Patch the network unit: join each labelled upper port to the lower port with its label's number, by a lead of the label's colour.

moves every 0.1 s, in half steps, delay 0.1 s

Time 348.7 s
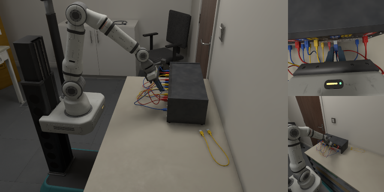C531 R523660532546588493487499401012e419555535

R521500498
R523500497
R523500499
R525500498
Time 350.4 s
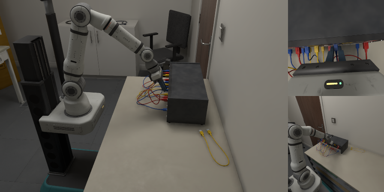C531 R528660531545589493487499401012e424556535

hold
hold
R497496499
R487474499
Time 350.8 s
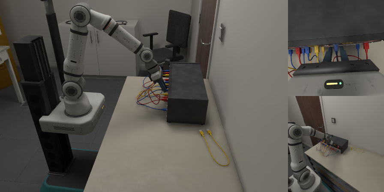C531 R528660532546588494488500401024e424556535

R476450495499496503506
R483434470500488506500
R503432440500476511500
R530444411500464511500
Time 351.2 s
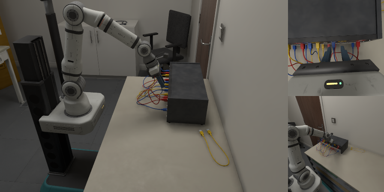C531 R525649527544590496493499400030e417554534

R550456398500454511500
R567472391499448507500
R574486393498446505500
R572500393497442503500
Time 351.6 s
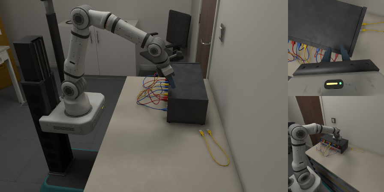C531 R536641505536593510527500404030e427557527

R572514393496440502500
R574530397497438499500
R572546404499436498500
R568568415499434498500
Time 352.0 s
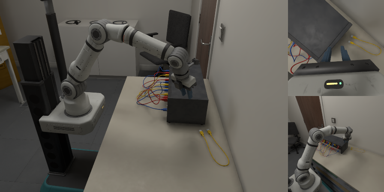C531 R551645483526593524566500425030e450570511

R565586429499434498500
R557598450501440497500
R547600467501448497500
R531582480499464498500
